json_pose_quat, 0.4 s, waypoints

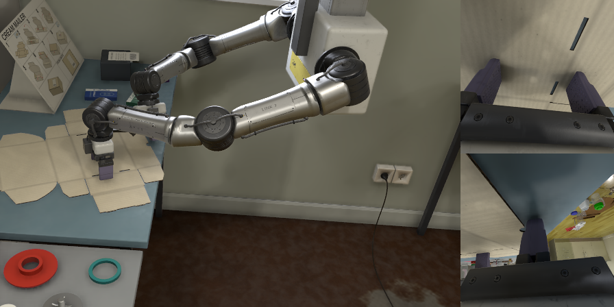R 539 -10 19, -12 46 -88, -97 -24 1, 0. L 697 130 15, 0 0 -100, -24 97 0, 94. Base. Camera 642 1431 965, -20 -80 -57, -98 18 10
{"right": {"position": [0.539, -0.010, 0.019], "rotation": [0.147, -0.763, 0.599, 0.194], "gripper": 0.000}, "left": {"position": [0.697, 0.130, 0.015], "rotation": [0.002, -0.121, 0.993, 0.000], "gripper": 0.094}, "base": [0.000, 0.000, 0.000]}

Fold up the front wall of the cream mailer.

{"right": {"position": [0.549, -0.007, 0.017], "rotation": [0.147, -0.763, 0.599, 0.193]}, "left": {"position": [0.694, 0.131, 0.007], "rotation": [0.001, -0.121, 0.993, 0.001]}}
